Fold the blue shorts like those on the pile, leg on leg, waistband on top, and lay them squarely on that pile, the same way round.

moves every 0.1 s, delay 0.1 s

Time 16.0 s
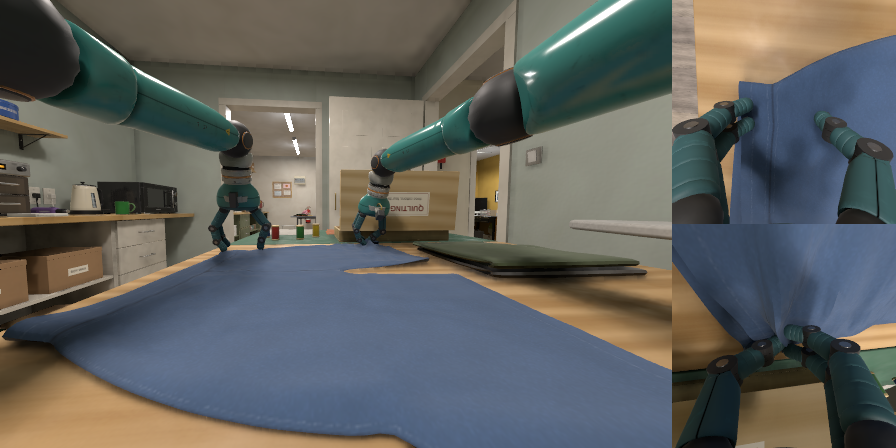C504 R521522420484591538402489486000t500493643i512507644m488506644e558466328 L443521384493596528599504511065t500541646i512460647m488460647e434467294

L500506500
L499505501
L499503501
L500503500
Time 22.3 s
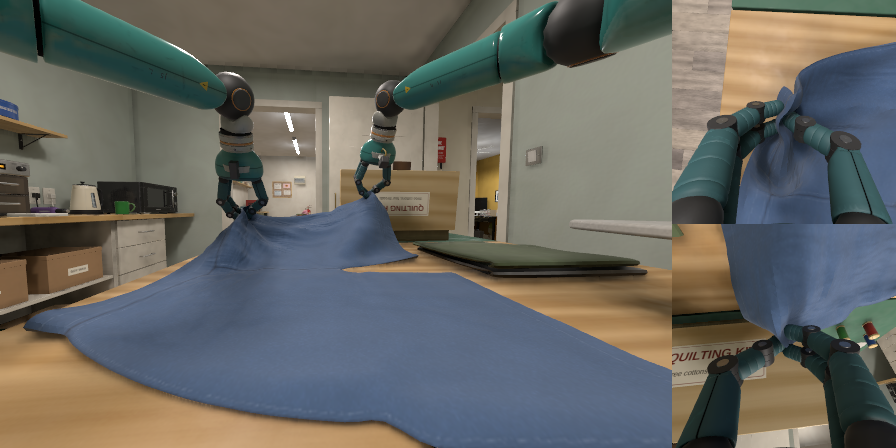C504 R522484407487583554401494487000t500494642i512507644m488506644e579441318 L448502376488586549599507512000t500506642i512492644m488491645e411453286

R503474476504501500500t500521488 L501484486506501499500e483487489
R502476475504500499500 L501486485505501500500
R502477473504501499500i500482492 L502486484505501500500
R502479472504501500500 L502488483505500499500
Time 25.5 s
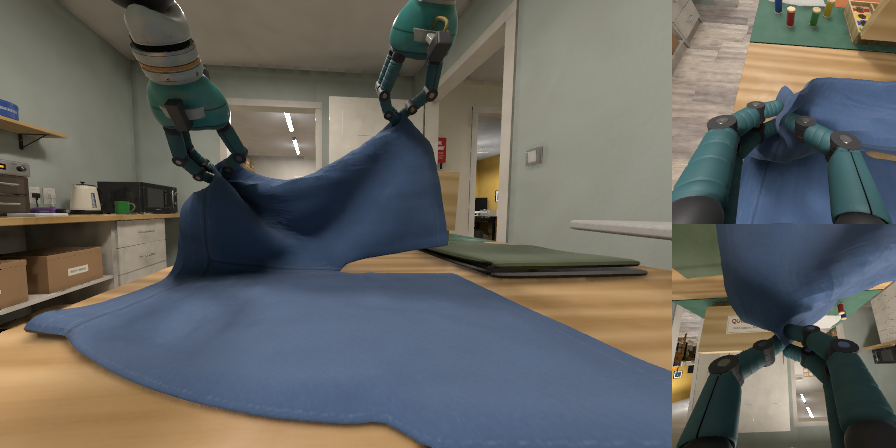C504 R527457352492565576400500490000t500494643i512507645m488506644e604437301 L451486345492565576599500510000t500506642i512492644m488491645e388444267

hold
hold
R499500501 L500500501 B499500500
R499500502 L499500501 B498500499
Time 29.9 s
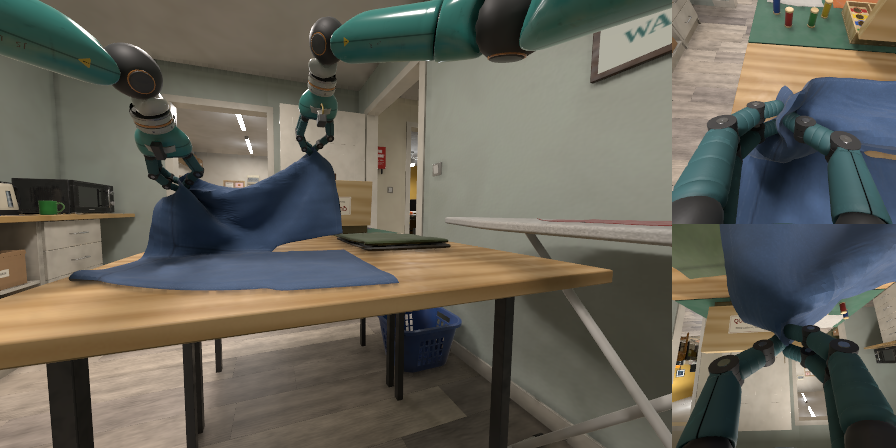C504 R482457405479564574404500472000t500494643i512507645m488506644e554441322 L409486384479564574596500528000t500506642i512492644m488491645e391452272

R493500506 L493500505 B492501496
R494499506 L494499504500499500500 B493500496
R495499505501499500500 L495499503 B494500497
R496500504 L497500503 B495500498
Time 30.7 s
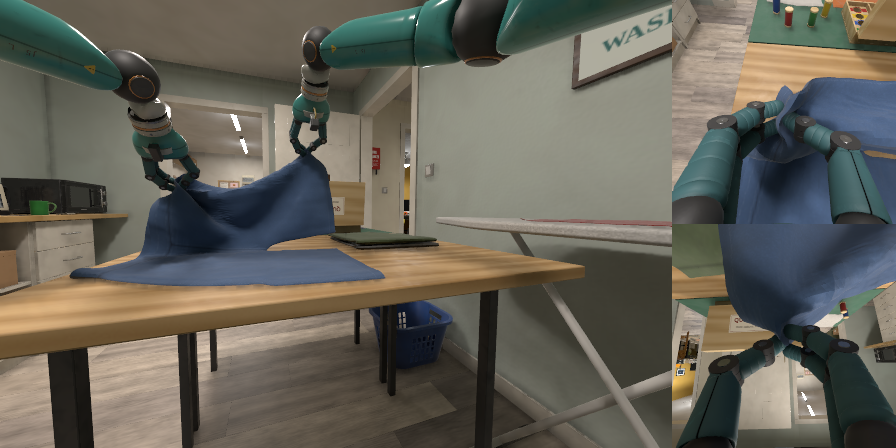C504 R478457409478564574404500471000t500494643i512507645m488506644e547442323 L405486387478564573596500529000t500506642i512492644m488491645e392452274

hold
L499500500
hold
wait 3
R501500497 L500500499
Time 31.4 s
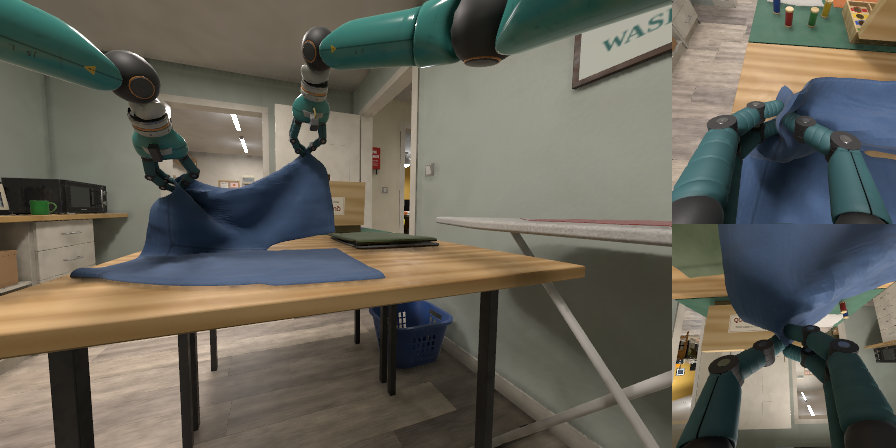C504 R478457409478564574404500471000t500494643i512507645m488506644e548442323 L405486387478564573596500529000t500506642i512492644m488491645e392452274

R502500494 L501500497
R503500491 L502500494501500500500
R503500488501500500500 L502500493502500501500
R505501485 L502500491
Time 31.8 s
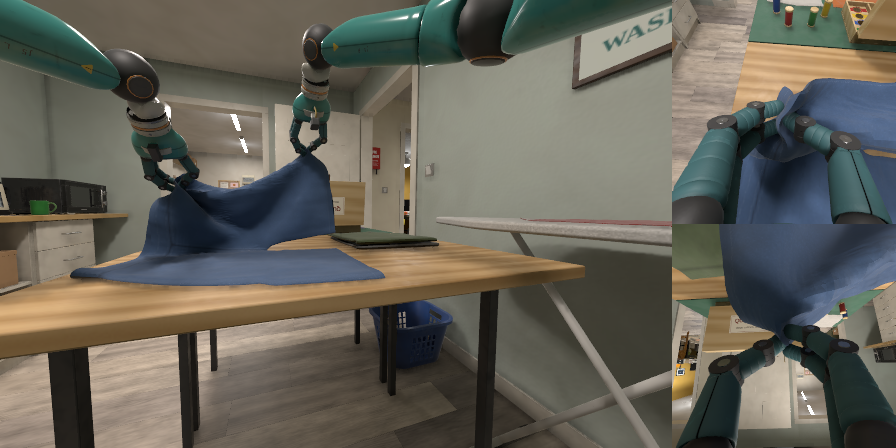C504 R479457406478564574404500471000t500494643i512507645m488506644e552441323 L405486385478564574596500529000t500506642i512492644m488491645e390452272

R506502481501500500500 L503500490502500500500
R507503478501500501500 L504501488502500500500
R508504475 L503502486502500501500
R509506472501500500500 L504503485503500501500
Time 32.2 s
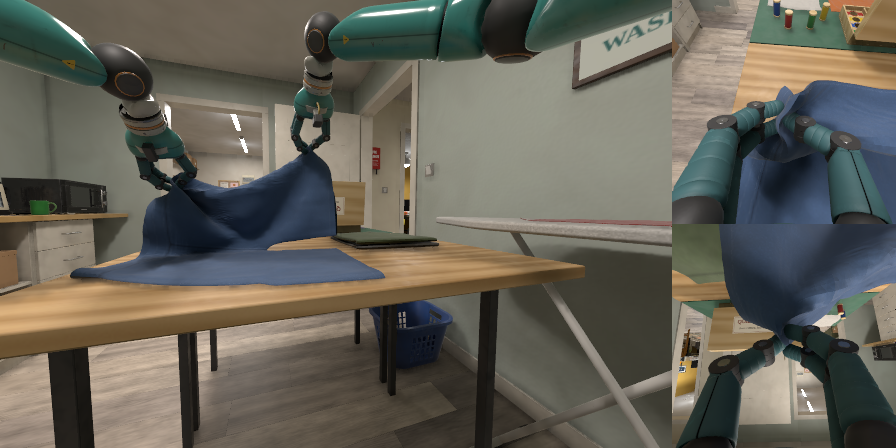C504 R482458396477562575404500471000t500494643i512507645m488506644e561441322 L407486380477561576596500529000t500506642i512492644m488491645e386452268

R509508471502499500500 L505504484503500501500
R510511470 L505505484503500501500
R510512470501500501500e521499495 L505506484503500501500
R509514471e519499495 L505507484503499501500
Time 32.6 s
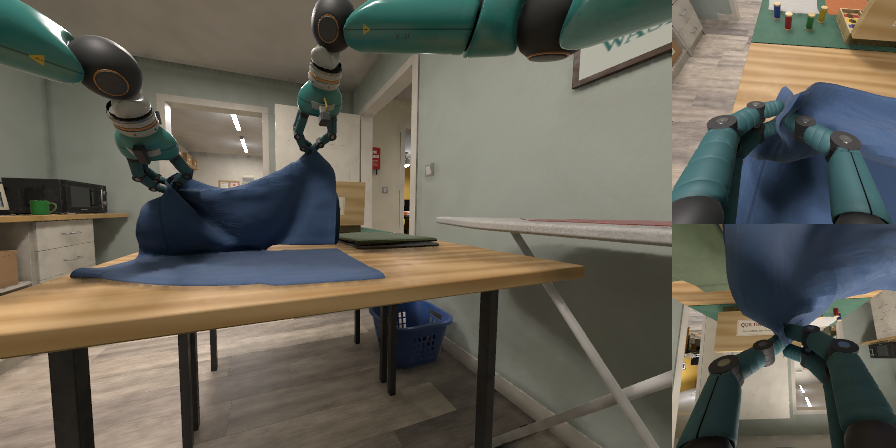C504 R485462385476560577405500470000t500494643i512507645m488505644e572441320 L408488373476557579596500529000t500506642i512492644m488491645e382453264

R509516472501500500500e517502496 L505507484503499501500
R509518473501500500500e516504497 L504508485503500501500
R509519473501500500500e514504497 L504510485503500501500
R507520474502500501500e512505498 L504509486503500501500
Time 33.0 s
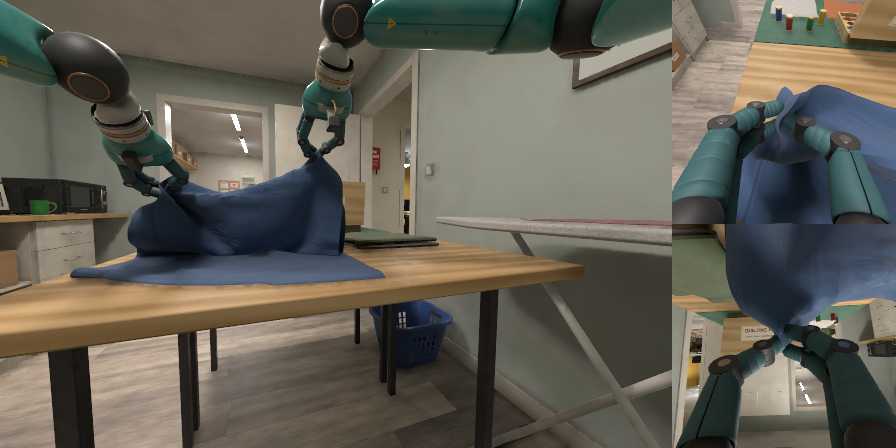C504 R490470371476557578405500470000t500494643i512507645m488505644e578442319 L411492366475552582595500530000t500506642i512492644m488491645e379454260

R507523475e509522505 L504511486503500501500
R507523477501500500500e506541511 L504511487503500501500
R507525479501499500500e505549511 L504513488503500501500
R506526480502499500500e502549509 L504514488503500501500e497505497
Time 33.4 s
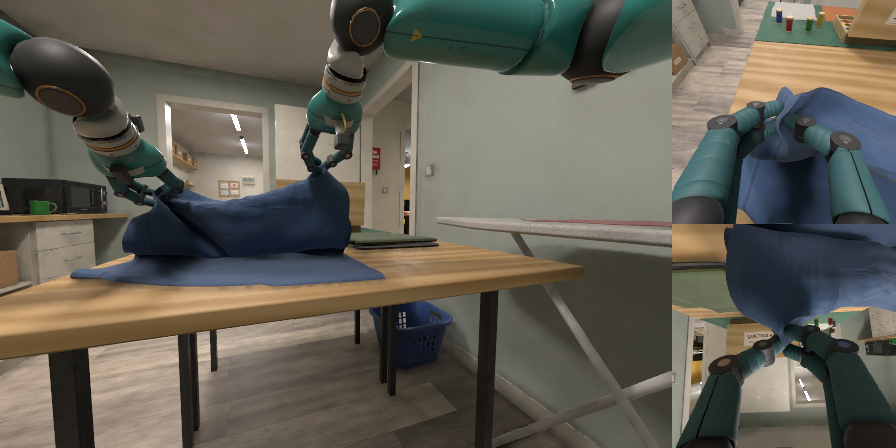C504 R493479362475555579405500470000t500494643i512507645m488505644e582457322 L412496361474548584596500530000t500506642i512492644m488491645e376457258

R506526480502500501500e500546506 L503513488504499501500e496505497
R506527482502501501500e498542503 L503513489504499501500
R505528484e499540501 L502515490503500501500
R504527486502500500500e499536499 L502514492502500501500
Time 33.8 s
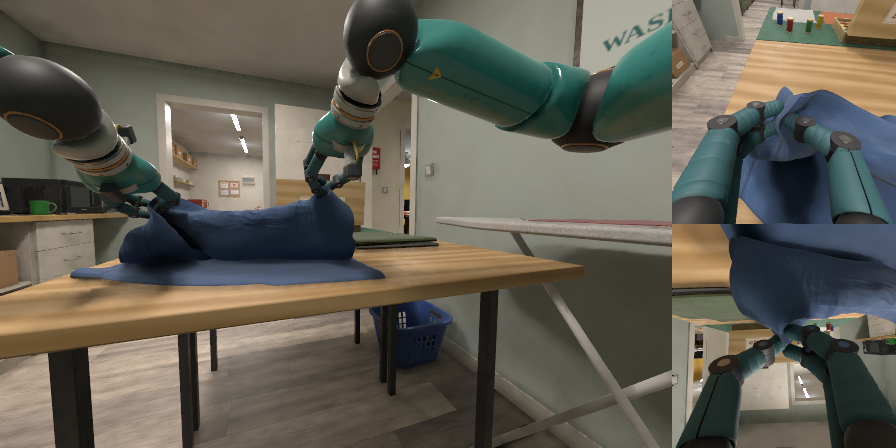C504 R495491354474553581405500470000t500494643i512507645m488505644e582476323 L414502356473543586595500530000t500506642i512492644m488491645e375460257

R503526488e500531498 L502513493502500501500
R502523490501500500500e502526498 L502512494503500501500
R502519493501500500500e503521497 L502510495
R501516495501500500500e502516497 L501508496502500501500
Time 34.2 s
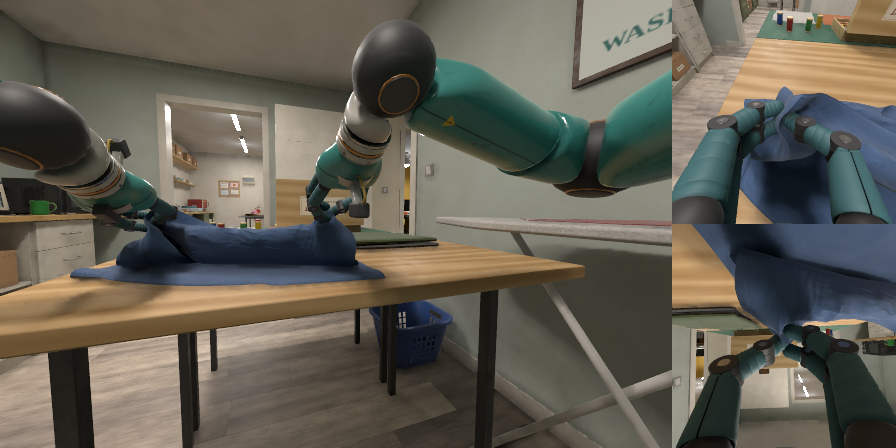C504 R497501349474551582405500470000t500494643i512507645m488505644e582488322 L414507353472540588595500530000t500506642i512492644m488491645e374464257

R501513496e501513497 L503507498e503497503
R501509497e502510498 L511509500500502499500e512476512
R501505499 L513507501e523455518
R501504499 L500502499500500500500e528443514
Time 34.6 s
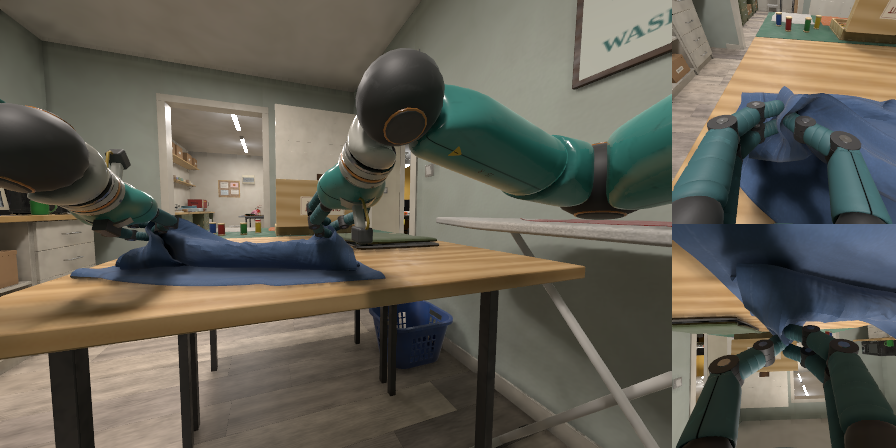C504 R497506348474550582405500470000t500494643i512507645m488505644e582492321 L418511352474538589596499528000t500506642i512492644m488491645e379454261

R500503499501500500500 L488496498500498501500e523453506
L489496498500498501500e511477501
hold
hold
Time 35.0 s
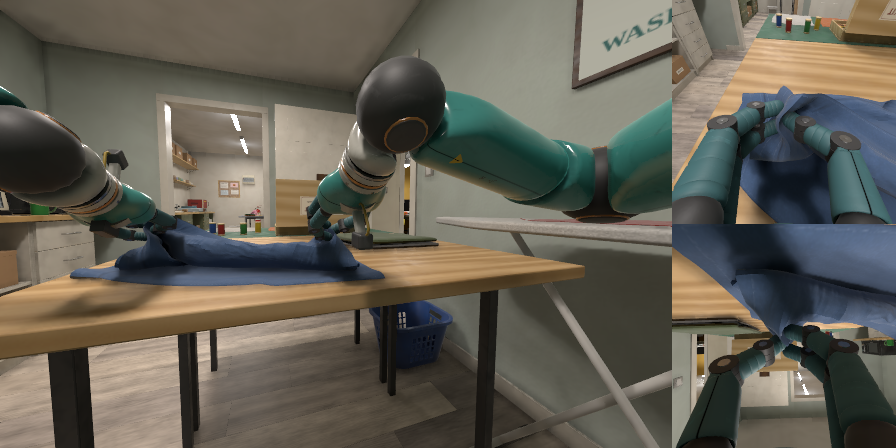C504 R497507347474550583405500470000t500494643i512507645m488505644e582493321 L415510351472537588595500530000t500506642i512492644m488491645e385442262

hold
hold
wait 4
R500497502 L500499501
R499494505 L499498503
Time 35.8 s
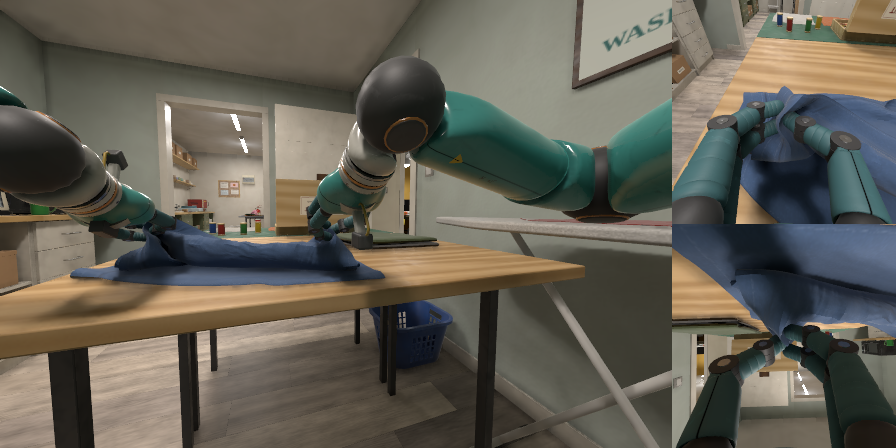C504 R497507347474550583405500470000t500494643i512507645m488505644e582492321 L415510351472538588595500530000t500506642i512492644m488491645e385442262

R498491508499500500500 L499495505
R496488511 L498493506499500500500
R495483514 L497491508e498499497
R494480517 L496490510499500499500e495504496
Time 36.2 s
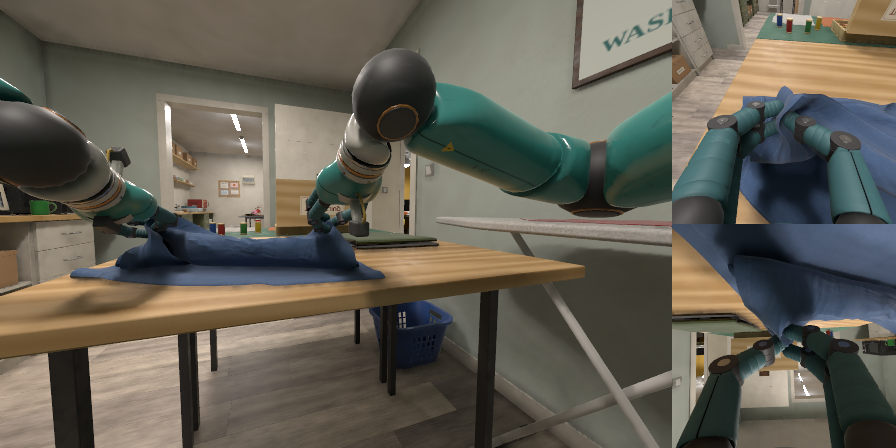C504 R496502352474551582405500470000t500494643i512507645m488505644e581489322 L414508354472538588595500530000t500506642i512492644m488491645e385441262

R494476521499500500500 L495489512
R493474523 L495487514498500499500
R492472525 L495486515
R492473525499500500500e491483505 L495487515498500500500
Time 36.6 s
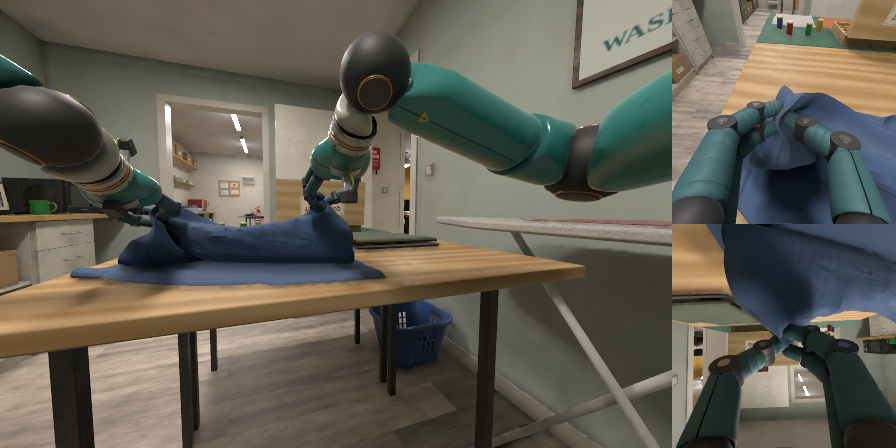C504 R493492361474552582405500470000t500494643i512507645m488505644e578483324 L412502359472541587595500530000t500506642i512492644m488491645e385440261

R492474526e491483504 L495488515
R492475527e489486504 L495487516499500499500
R491476528500500500500e487487504 L495488516498500499500
R491477528499500499500 L495489516
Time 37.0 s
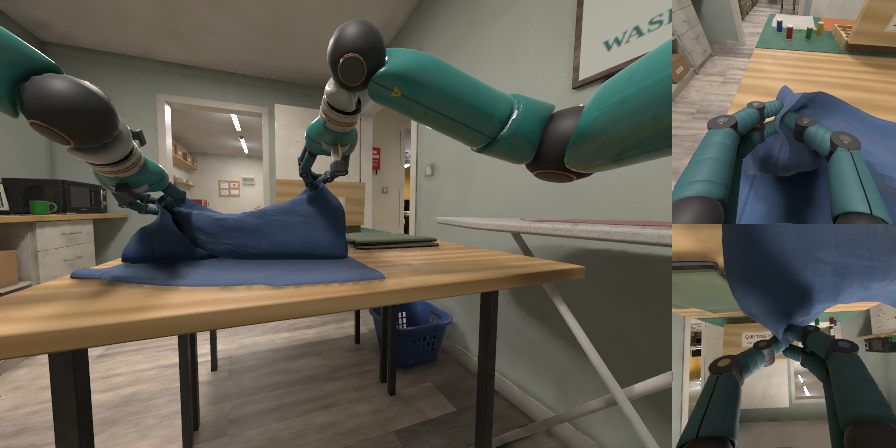C504 R489480373474553581405500470000t500494643i512507645m488505644e573477326 L410497366473543586595500530000t500506642i512492644m488491645e387438262

R491477529 L495488516499500499500
R491479530 L495490516498500499500
R491480531500500500500 L495489517498500500500
R491480531 L494490517498500500500
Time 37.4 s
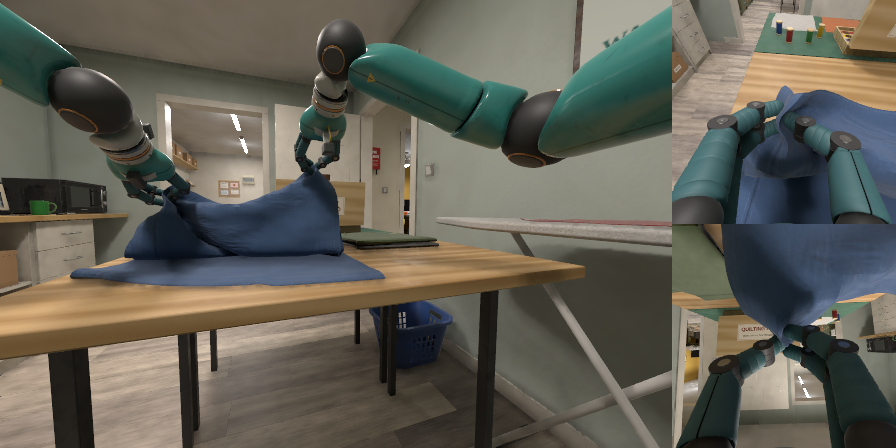C504 R485471386475554580405500470000t500494643i512507645m488505644e565472328 L408493374473546585595500530000t500506642i512492644m488491645e390436264

R491481531499500500500 L494491517
R491482531 L494491517499500499500
R491484528 L495492515498500499500e511496507
R493487525500500500500 L496493513
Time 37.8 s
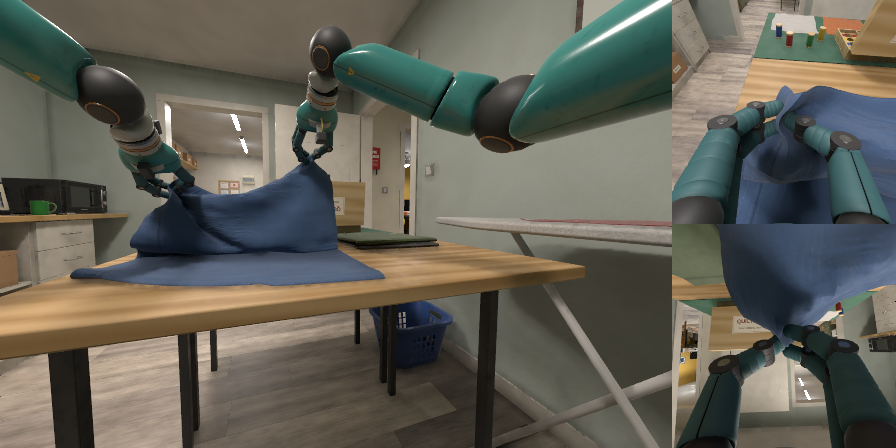C504 R481463399475555579405500470000t500494643i512507645m488505644e556466328 L405489381474548583595500530000t500506642i512492644m488491645e395435267

R495490520 L497493511
R495491516 L497495508499500500500e501504503
R496493511 L498497506e499506503
R498496507 L498498504e499505502
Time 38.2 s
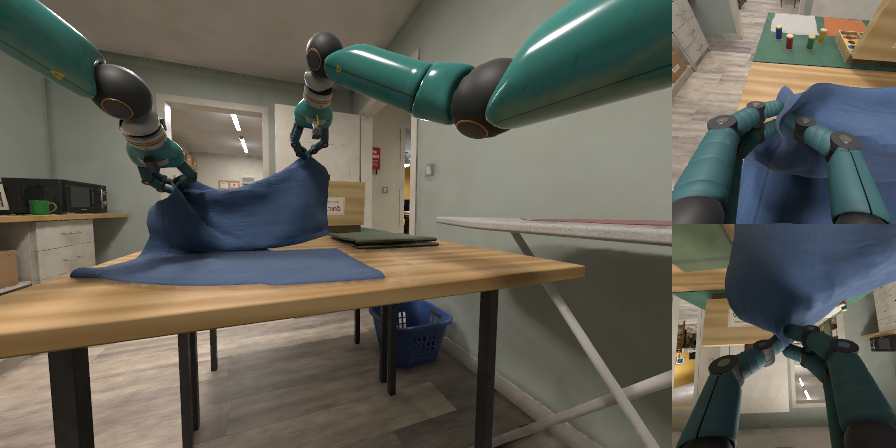C504 R479458408475556579405500470000t500494643i512507645m488505644e549462328 L404486386474550583595500530000t500506642i512492644m488491645e396436269

R499498504 Le499503501
hold
hold
L500500500
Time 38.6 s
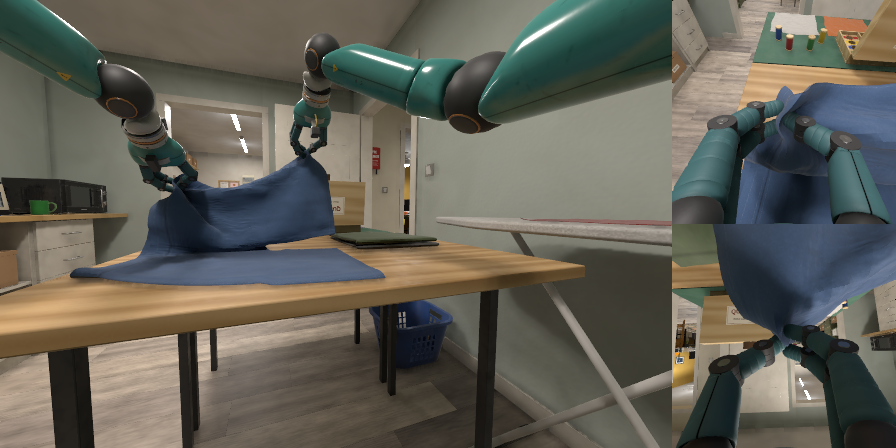C504 R478457409475556579405500470000t500494643i512507645m488505644e548462328 L404486386474550583595500530000t500506642i512492644m488491645e396437270

hold
hold
hold
hold
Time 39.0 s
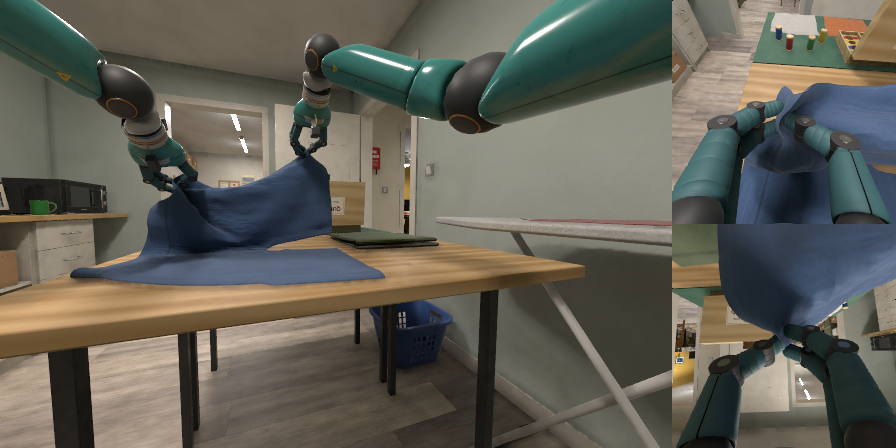C504 R478458409475556579405500470000t500494643i512507645m488505644e548462328 L403486386474550583595500530000t500506642i512492644m488491645e396437270

hold
hold
hold
hold
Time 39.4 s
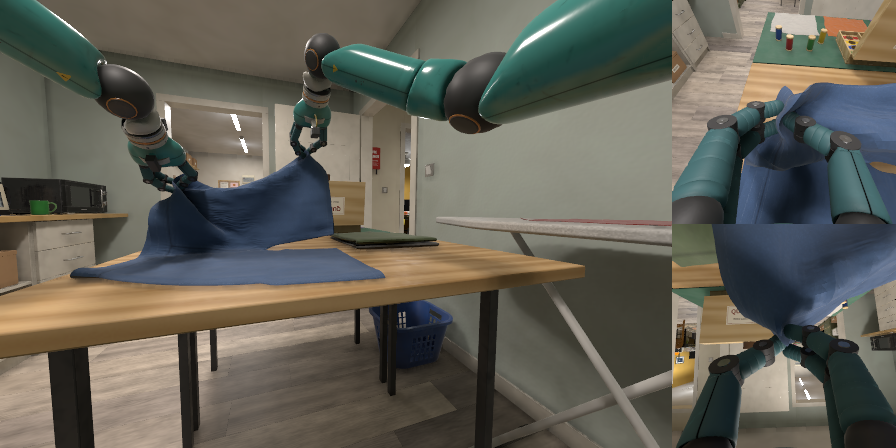C504 R478458409475556579405500470000t500494643i512507645m488505644e548462328 L404486386474550583595500530000t500506642i512492644m488491645e396437270

hold
hold
hold
hold
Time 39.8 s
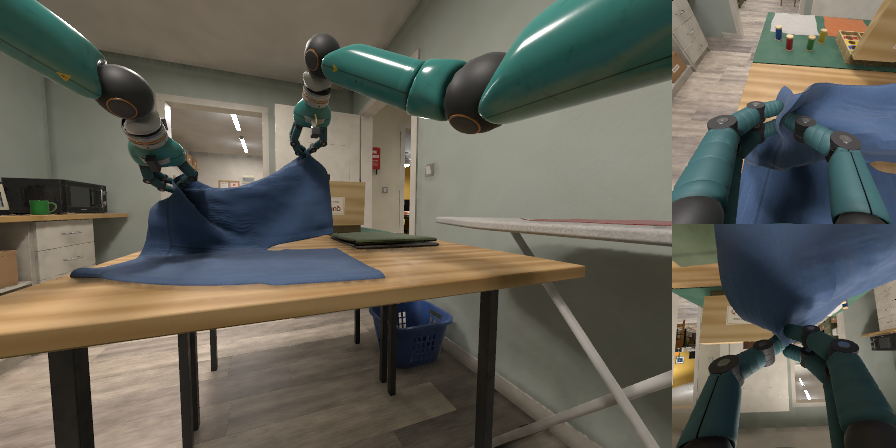C504 R478458409475556579405500470000t500494643i512507645m488505644e548462328 L404486386474550583595500530000t500506642i512492644m488491645e396437270

hold
hold
R500502500 L500501499
R500504500 L500503499
